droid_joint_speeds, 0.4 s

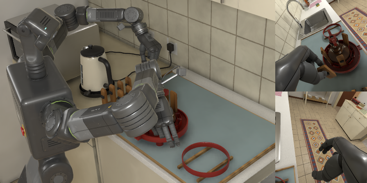R joints 142 53 -127 128 -80 115 -2, 329 -342 276, 26 -11 -96, -39 -92 0, 59, tips 15 10 125, 23 84 125, 6 83 126, -10 40 66, -22 39 59. L joints 108 50 -101 91 126 -63 -26, 472 167 247, -15 -8 -99, -43 90 0, 2, tips 15 -33 124, 16 -55 126, 7 -45 63, -10 -43 56, -22 -42 51. Torso joints 379. Base. Camera -188 -1380 1186, 31 79 -53, 91 -40 -7

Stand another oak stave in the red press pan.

[0.00, 0.00, 0.00, 0.00, 0.00, 0.00, 0.00, 0.39, 0.000, 0.000, 0.000, 0.000, 0.000, 0.000, 0.000, 0.000, 0.000, 0.000, 0.000, 0.000, 0.000, 0.000, 0.000, -0.22, -0.34, 0.18, -0.36, 0.19, -0.37, -0.67, 1.00, 0.002, -0.002, -0.001, 0.002, -0.002, 0.002, 0.000, 0.000, 0.000, 0.000, 0.000, 0.000, 0.000, 0.000, 0.000, -0.001, 0.000, 0.000, 0.000]
